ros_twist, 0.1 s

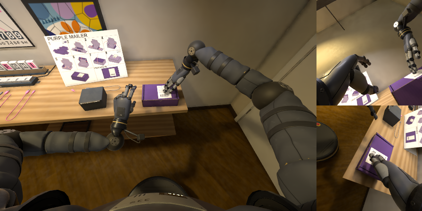R 603 -136 892, -1 -38 -93, 7 92 -38, 28, tips 55 104 74, 27 143 96, 4 151 105, -18 145 98, -40 123 85. L 513 119 941, 94 -17 -30, -30 6 -95, 70, tips 15 -4 125, 24 -90 125, 6 -89 125, -10 -40 66, -21 -39 59. Base. Head 0 52. Camera 122 -1 1360, 62 0 -79, 0 -100 0

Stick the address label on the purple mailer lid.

right_twist: {linear: {x: -0.011, y: 0.004, z: 0.051}, angular: {x: 0.00, y: 0.00, z: 0.00}}
right_gripper: {position: 0.029}
right_thumb: {thumb_x: 0.000, thumb_y: 0.000, thumb_z: 0.000}
right_index: {index_x: 0.000, index_y: 0.000, index_z: 0.000}
right_middle: {middle_x: 0.009, middle_y: 0.004, middle_z: -0.004}
right_ring: {ring_x: 0.000, ring_y: 0.000, ring_z: 0.000}
right_little: {little_x: 0.000, little_y: 0.000, little_z: 0.000}
left_twist: {linear: {x: 0.000, y: 0.000, z: 0.000}, angular: {x: 0.00, y: 0.00, z: 0.00}}
left_gripper: {position: 0.070}
left_thumb: {thumb_x: 0.000, thumb_y: 0.000, thumb_z: 0.000}
left_index: {index_x: 0.000, index_y: 0.000, index_z: 0.000}
left_middle: {middle_x: 0.000, middle_y: 0.000, middle_z: 0.000}
left_ring: {ring_x: 0.000, ring_y: 0.000, ring_z: 0.000}
left_little: {little_x: 0.000, little_y: 0.000, little_z: 0.000}
cmd_vel: {linear: {x: 0.000, y: 0.000}, angular: {z: 0.00}}
head: {pan: 0.00, tilt: 0.00}
